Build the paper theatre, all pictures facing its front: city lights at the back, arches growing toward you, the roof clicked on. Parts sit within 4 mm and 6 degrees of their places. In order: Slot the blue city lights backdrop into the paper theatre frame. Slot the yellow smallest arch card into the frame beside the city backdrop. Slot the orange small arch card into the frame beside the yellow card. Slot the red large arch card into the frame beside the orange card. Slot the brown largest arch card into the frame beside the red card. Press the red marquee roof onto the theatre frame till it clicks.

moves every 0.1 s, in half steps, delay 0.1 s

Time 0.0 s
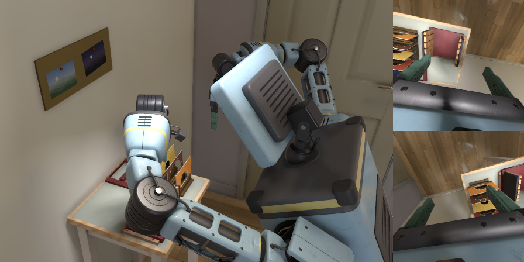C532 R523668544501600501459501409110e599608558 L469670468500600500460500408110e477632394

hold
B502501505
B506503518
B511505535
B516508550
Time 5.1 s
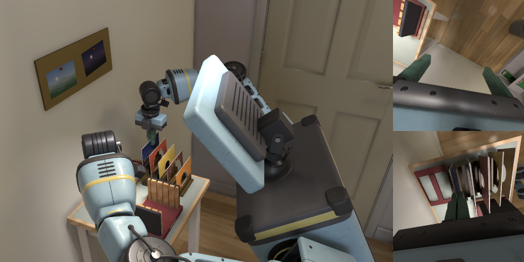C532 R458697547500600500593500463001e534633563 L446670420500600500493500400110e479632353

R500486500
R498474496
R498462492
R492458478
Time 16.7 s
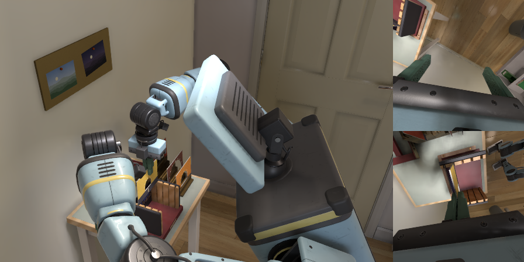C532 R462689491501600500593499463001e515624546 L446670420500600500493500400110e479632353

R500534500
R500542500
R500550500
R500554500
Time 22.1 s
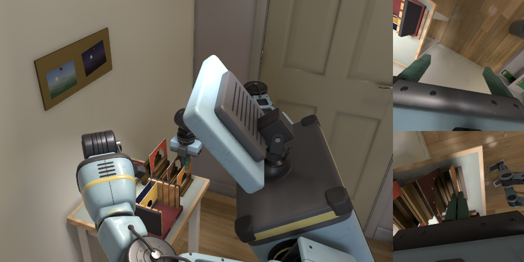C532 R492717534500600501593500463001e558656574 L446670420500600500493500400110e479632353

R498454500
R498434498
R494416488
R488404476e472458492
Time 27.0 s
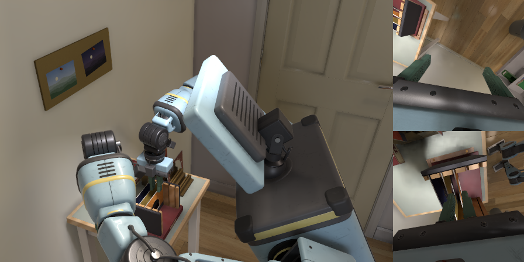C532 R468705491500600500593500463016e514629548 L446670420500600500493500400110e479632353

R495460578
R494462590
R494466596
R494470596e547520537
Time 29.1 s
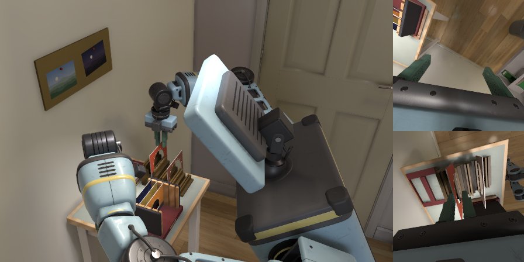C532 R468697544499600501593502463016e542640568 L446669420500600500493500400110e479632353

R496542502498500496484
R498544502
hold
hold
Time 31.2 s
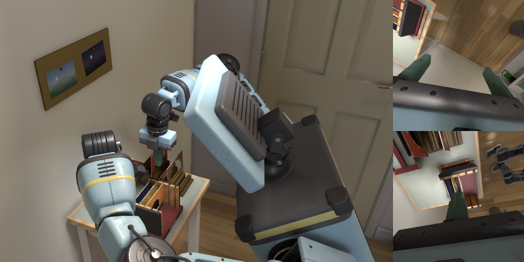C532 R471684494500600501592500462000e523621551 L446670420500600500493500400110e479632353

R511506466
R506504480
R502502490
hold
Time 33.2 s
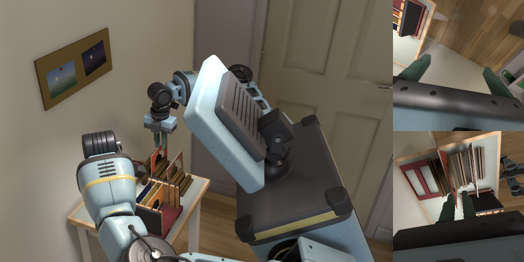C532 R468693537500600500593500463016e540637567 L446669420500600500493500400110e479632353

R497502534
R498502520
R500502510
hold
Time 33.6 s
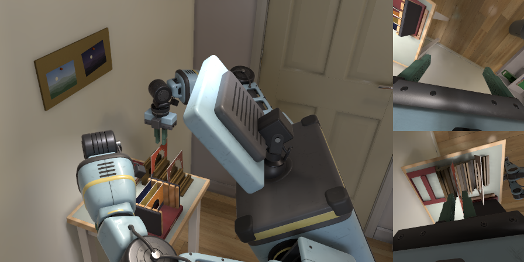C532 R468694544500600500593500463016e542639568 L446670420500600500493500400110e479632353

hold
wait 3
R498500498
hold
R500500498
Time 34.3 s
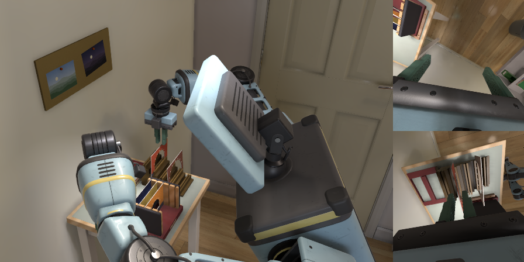C532 R468694544500600500593500463016e542639568 L446670420500600500493500400110e479632353

hold
hold
R500510500
R498520500
R498530500
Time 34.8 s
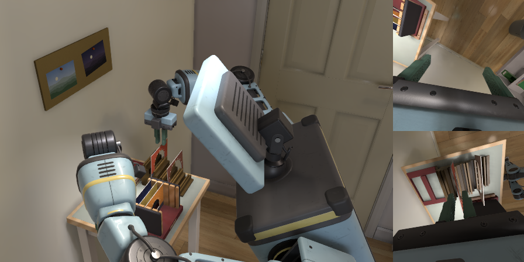C532 R468694543500600500593500463016e542639568 L446670420500600500493500400110e479632353

R498532500
R498528502
R496520502
R496510502
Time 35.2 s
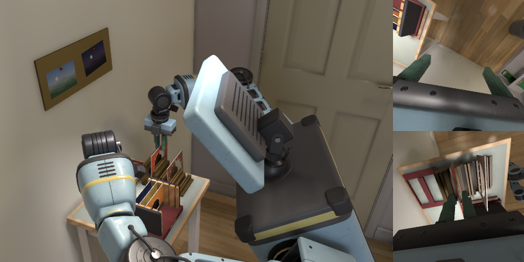C532 R467701544500600500593500463016e541641568 L446670420500600500493500400110e479632353

hold
hold
R500500500500500500484
hold
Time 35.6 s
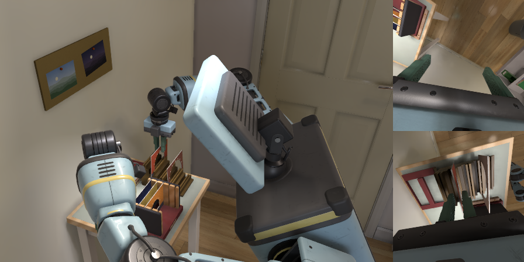C532 R467702544500600500593500463016e541641568 L446670420500600500493500400110e479632353

hold
hold
R500498500
R500490500
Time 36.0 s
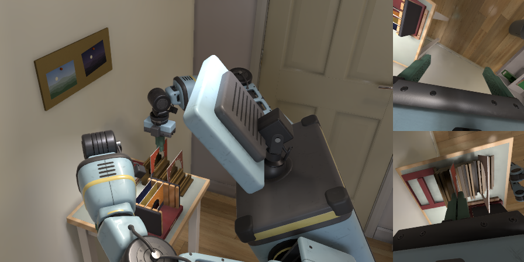C532 R467702544500600500593500463001e540641568 L446670420500600500493500400110e479632353

R500480498
R500462496
R500448490
R505446468e496484494
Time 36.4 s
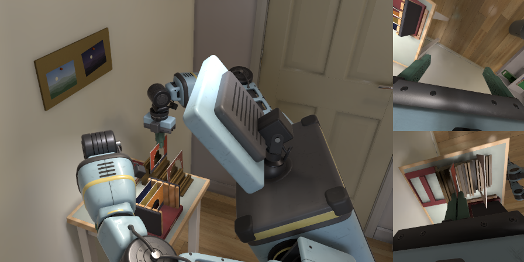C532 R467696543500600500593500463001e541640568 L446670420500600500493500400110e479632353

R509452444
R511460422
R514464406
R516472400
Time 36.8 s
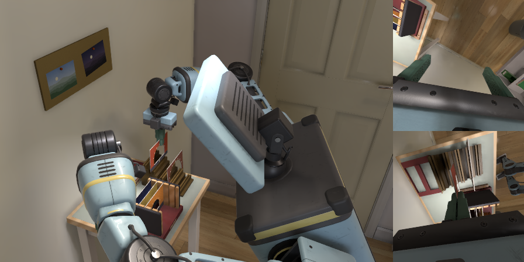C532 R469686529500600501593501463001e539634565 L446670420500600500493500400110e479632353

R516480398500502498500
R514488398e461464463
R512494398500500500500e459468461
R510504406e459472459
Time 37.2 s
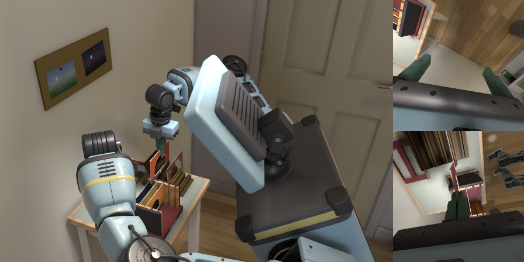C532 R472682507500600501593500462001e532626558 L446670420500600500493500400110e479632353

R509510416e461476459
R507512432
R505512448
R503508466
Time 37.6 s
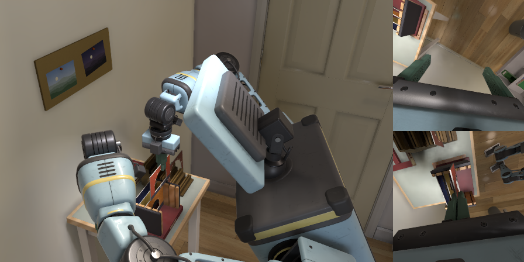C532 R473684490500600502593501462001e523620550 L446670420500600500493500400110e479632353

R500506480
hold
R500500498
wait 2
R500508502500498498500
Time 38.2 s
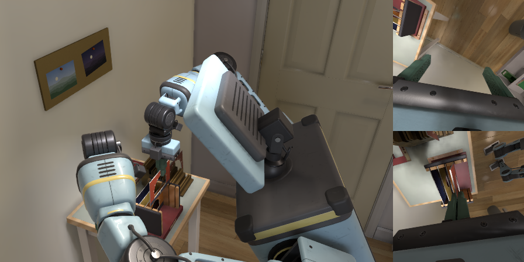C532 R473685486500600501593500462001e520619546 L446670420500600500493500400110e479632353

R500514502498498496500
R500518502
R500518502
R500520500
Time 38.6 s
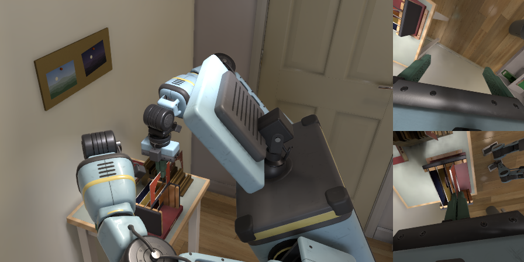C532 R473688486502600500593498463001e519620547 L446670420500600500493500400110e479632353

R500524500
R500534500
R500542500
R500550500
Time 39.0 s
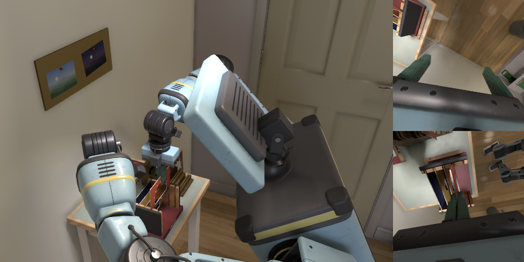C532 R473694486502600500593499463001e518622547 L446670420500600500493500400110e479632353

R502554500
R502554500
R500550500
R500544502e486524500
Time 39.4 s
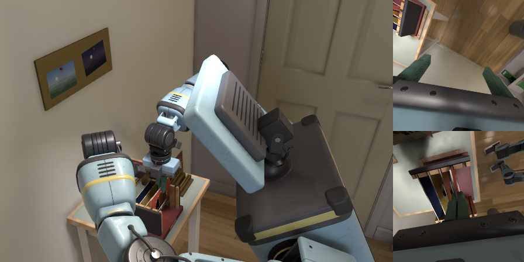C532 R473705486502600500593499463001e515625547 L446670420500600500493500400110e479632353

R500534500
R500522500
R500512500
R502506500
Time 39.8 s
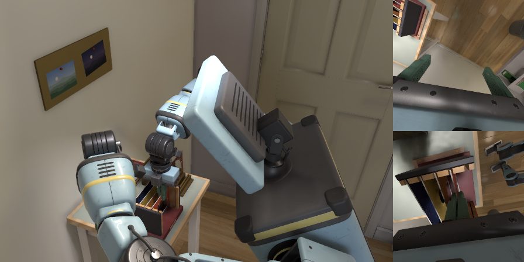C532 R473713486502600500593499463001e512629547 L446670420500600500493500400110e479632353

hold
hold
R500500500500500498515
hold
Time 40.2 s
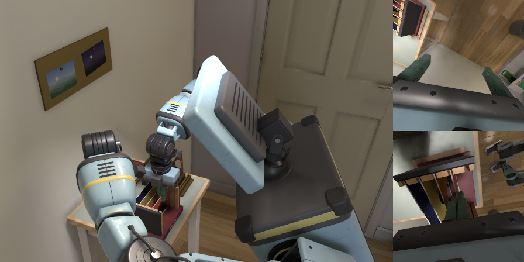C532 R473714486501600500593499463001e512629547 L446670420500600500493500400110e479632353

R500498500
R500494500
R500486500
R500478502
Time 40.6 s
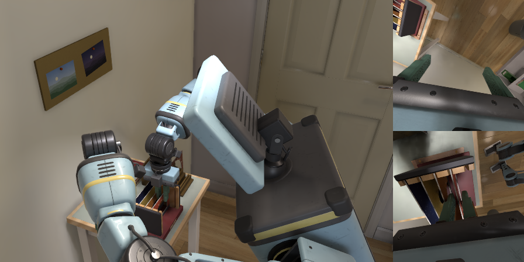C532 R474713486502600500593498463016e512629547 L446670420500600500493500400110e479632353

R500468508
R502462518
R507468540
R513478566500500502500
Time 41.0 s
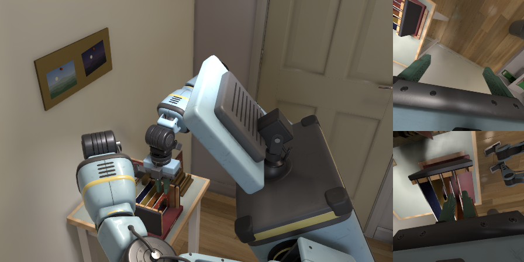C532 R474706489502600500593498463016e516627548 L446670420500600500493500400110e479632353

R516488588
R518492600
R520496604502500500500
R518498604502500502500e577552553
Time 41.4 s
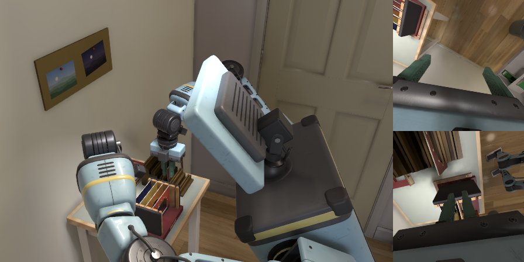C532 R478703509501600500593499463016e530631560 L446670420500600500493500400110e479632353

R516500598
R514504590
R509506572
R505506556
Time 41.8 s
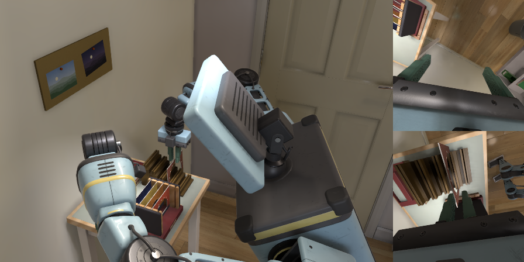C532 R482703530500600500593500463016e547642570 L446670420500600500493500400110e479632353

R501504538
R502504524
hold
hold
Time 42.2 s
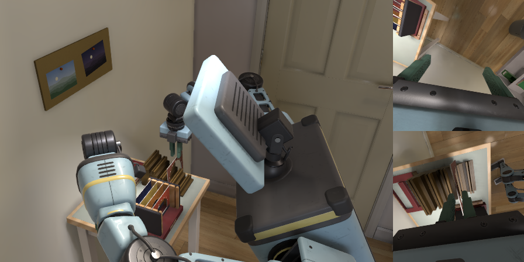C532 R482704537500600500593500463016e552647572 L446670420500600500493500400110e479632353

R500500500
R500500500500502502500
hold
R500500500500500500500
hold
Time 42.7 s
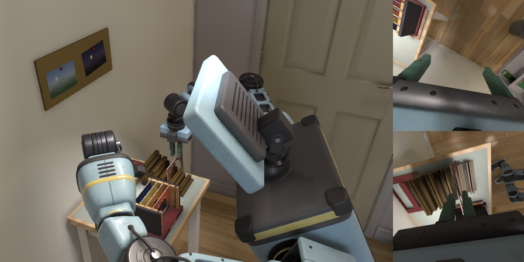C532 R483704537500600500593500462016e552647572 L446670420500600500493500400110e479632353

R498510502
R498520504
R500528502
R502532500500502500500
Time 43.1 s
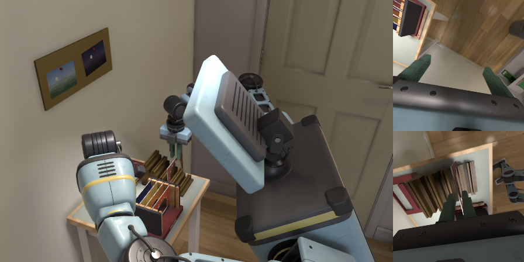C532 R482707538500600500593500463016e552648572 L446670420500600500493500400110e479632353

R504528498
R508520498
R506510498
hold
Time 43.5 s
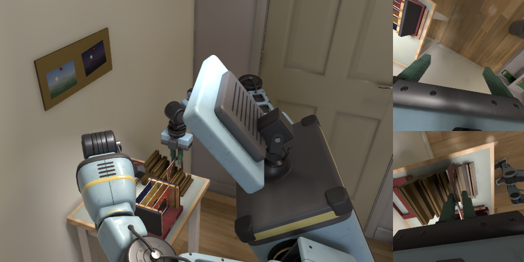C532 R483712538500600500592500462016e552649573 L446670420500600500493500400110e479632353

hold
R500500500500500500484
hold
hold
hold
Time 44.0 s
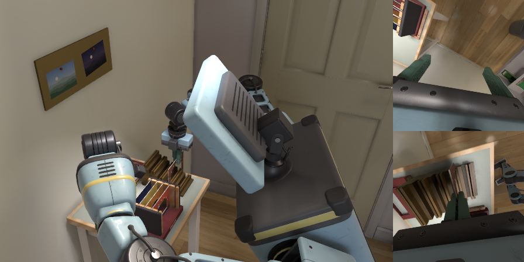C532 R483712538500600500592500462001e552650573 L446670420500600500493500400110e479632353

R500498500
R500490500
R500478500
R500458498
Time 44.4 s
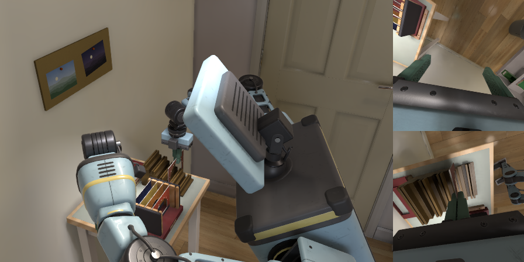C532 R483711538500600500592500462000e552650573 L446670420500600500493500400110e479632353

R500438494
R498422478
R497414460e480458488
R495418440e466448479
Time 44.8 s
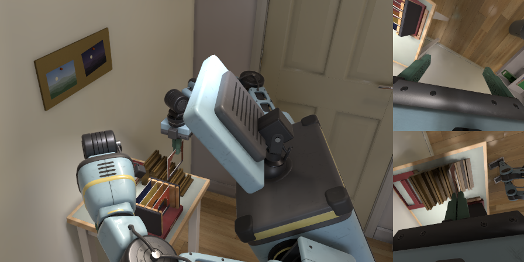C532 R483696534500600500592500462000e552645572 L446670420500600500493500400110e479632353

R493432424
R492446412
R494462404
R494482400500500498500
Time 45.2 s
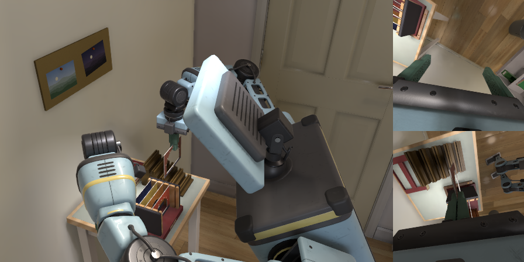C532 R481682517500600501592500462000e544632566 L446670420500600500493500400110e479632353

R492496398e439450447
R492508404500500500500e441462449
R494516414e447470451
R497518430e457478457
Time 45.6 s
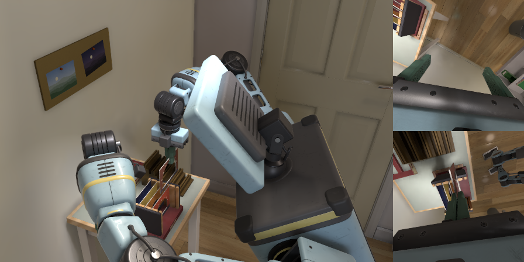C532 R480682495500600502592500462000e531620555 L446669420500600500493500400110e479632353

R497516446
R497510464
R498508480
R500504492
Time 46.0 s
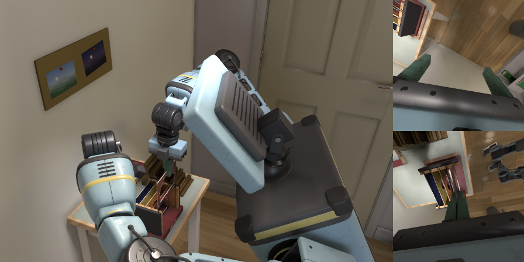C532 R479685484500600502592500462000e523616547 L446670420500600500493500400110e479632353

hold
R500500500
hold
R500502500
R500508502
R500514502
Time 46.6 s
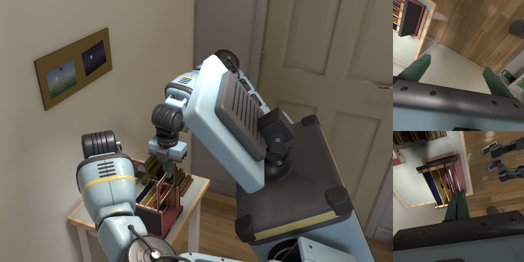C532 R479686483500600501592500462000e522616546 L446670420500600500493500400110e479632353

R498516502
R498518500
R500520500
R502526500
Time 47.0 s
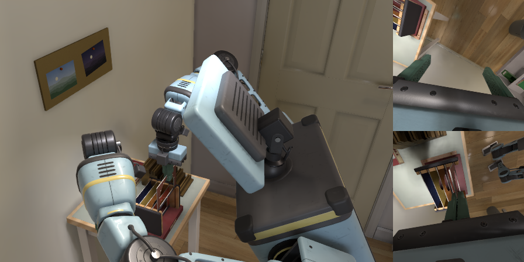C532 R479690484500600501592500462000e521617546 L446670420500600500493500400110e479632353

R500534500
R500542500
R500548500
R500554500
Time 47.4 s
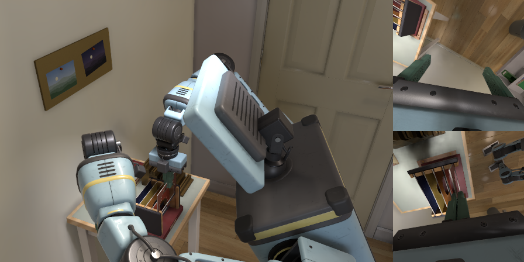C532 R479698484500600501592500462000e519619546 L446670420500600500493500400110e479632353

R500554500
R500550500e482526504
R500544502e484536510
R500534502e488538514
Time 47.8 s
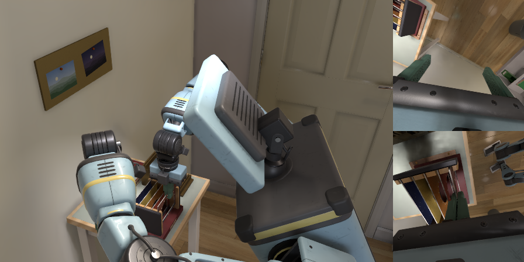C532 R479709484500600501593500462000e515624546 L446669420500600500493500400110e479632353

R500522502
R500514500
R500508500
hold
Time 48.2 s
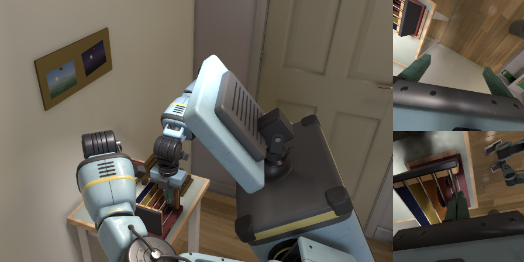C532 R479714484500600501593500462000e513629547 L446669420500600500493500400110e479632353

hold
R500502500500500498515
R500500500
R500498500502500500500
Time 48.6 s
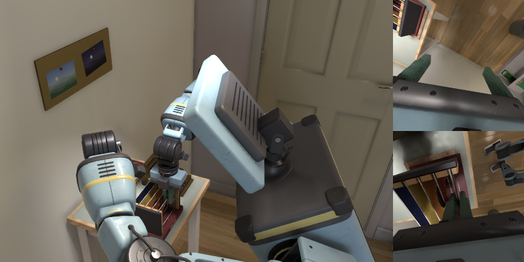C532 R479714484501600500593500462014e513630547 L446670420500600500493500400110e479632353

R500494500
R500486500
R500478500
R498468504
